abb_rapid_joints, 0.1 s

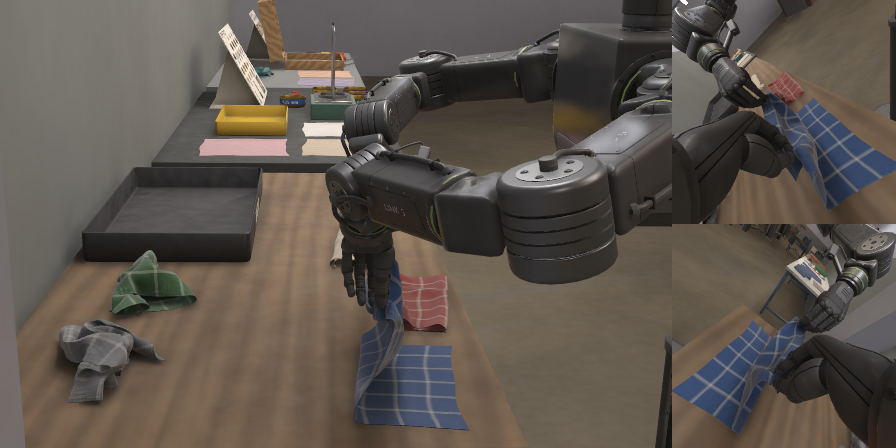R joints 76 54 -90 125 89 -50 -17, 378 -78 153, -4 0 -100, 10 100 0, 0, tips 14 37 102, 19 47 106, 3 45 104, -10 41 102, -23 43 92. L joints 75 53 -87 118 101 -56 -38, 393 94 152, -4 1 -100, 9 100 0, 0, tips 15 -40 102, 18 -51 106, 4 -46 104, -10 -43 102, -23 -45 92. Torso joints 810. Base. Camera 491 1215 570, -4 -96 -27, -100 3 1
T_ROB_R: MoveAbsJ [76.1,54.2,-90.4,125.2,89.1,-49.9,-17.1], vmax, fine, tool0;
T_ROB_R: g_MoveTo 0.0;
T_ROB_R: Set_thumb [14.1,37.3,102.3];
T_ROB_R: Set_index [18.7,47.1,105.6];
T_ROB_R: Set_middle [3.2,44.8,104.4];
T_ROB_R: Set_ring [-10.3,40.6,102.4];
T_ROB_R: Set_little [-23.0,42.5,91.9];
T_ROB_L: MoveAbsJ [74.7,53.3,-87.3,118.0,100.7,-56.1,-37.7], vmax, fine, tool0;
T_ROB_L: g_MoveTo 0.0;
T_ROB_L: Set_thumb [14.5,-39.6,101.8];
T_ROB_L: Set_index [17.7,-50.6,105.6];
T_ROB_L: Set_middle [3.8,-46.4,104.2];
T_ROB_L: Set_ring [-10.3,-43.0,101.9];
T_ROB_L: Set_little [-23.2,-44.8,92.2];
Set_torso [810.2];
Set_base [0.0,0.0,0.0];

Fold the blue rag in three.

T_ROB_R: MoveAbsJ [76.5,55.2,-91.8,128.9,89.9,-49.7,-13.6], vmax, fine, tool0;
T_ROB_R: Set_thumb [15.1,50.6,96.0];
T_ROB_R: Set_index [17.1,35.3,100.8];
T_ROB_R: Set_middle [3.6,41.1,102.8];
T_ROB_R: Set_ring [-10.4,40.5,102.4];
T_ROB_R: Set_little [-23.1,42.9,91.9];
T_ROB_L: MoveAbsJ [74.2,55.3,-87.5,121.8,102.0,-56.8,-35.1], vmax, fine, tool0;
T_ROB_L: Set_thumb [14.9,-51.5,95.8];
T_ROB_L: Set_index [17.1,-37.9,100.9];
T_ROB_L: Set_middle [4.1,-42.3,102.2];
T_ROB_L: Set_ring [-10.3,-43.4,101.9];
Set_torso [808.7];
Set_base [0.1,0.0,0.0];
